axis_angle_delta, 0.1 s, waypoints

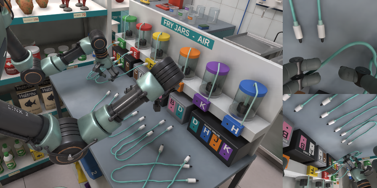R 556 -42 1070, 9 66 -75, -99 14 0, 126, tips 0 -75 146, 12 74 147, -12 74 147. L 490 315 927, 21 15 -97, -67 74 -3, 23, tips 0 20 130, 12 -20 131, -12 -20 131. Base. Camera 295 -604 1516, 32 74 -59, 94 -34 7

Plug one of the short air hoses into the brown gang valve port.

right position: -0.1 0.1 0.0; rotation: -0.58 0.78 -0.24 0.2; index: 0.0 0.0 0.0; middle: 0.0 0.0 0.0
left position: 0.7 -1.4 -5.0; rotation: -0.18 0.55 0.82 6.5; gripper: 2.3; thumb: 0.0 0.0 0.0; index: 0.0 0.0 0.1; middle: 0.0 0.0 0.0
base: 0.0 0.0 0.0
